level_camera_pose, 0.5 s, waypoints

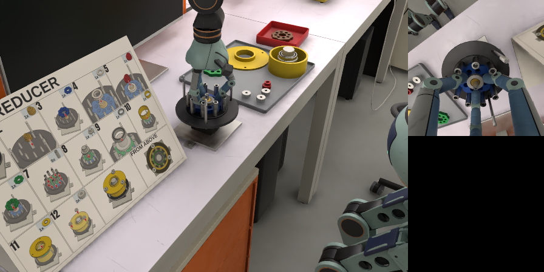R 6 560 870, 0 100 0, -100 0 5, 32, tips 0 -26 145, 20 11 145, -21 12 145. Base. Camera 657, 0 61 79, 100 0 0
R501640468500600500400500505032t500500500i500500500m500500500 B500500500

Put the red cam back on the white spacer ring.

R505622471500600500400500509042t500497501i506503502m495503502
